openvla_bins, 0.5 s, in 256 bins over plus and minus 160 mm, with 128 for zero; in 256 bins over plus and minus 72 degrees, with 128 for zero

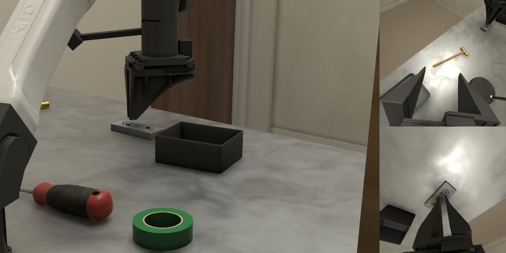R -91 -24 1002, -2 96 29, -28 -28 92, 13. L -420 -169 1182, 75 62 24, -2 39 -92, 75. Camera 291, 2 -96 -28

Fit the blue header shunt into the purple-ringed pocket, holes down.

126 131 131 127 142 132 43 128 128 128 128 128 128 255
